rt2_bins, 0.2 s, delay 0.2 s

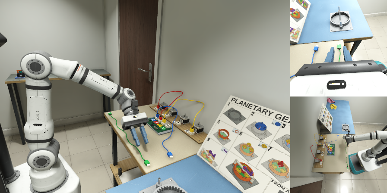R 342 -338 75, -24 -75 -62, -95 31 -1, 28. Camera -80 -744 495, 68 64 -35, 70 -72 4

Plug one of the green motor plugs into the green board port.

0 123 113 112 129 129 126 191
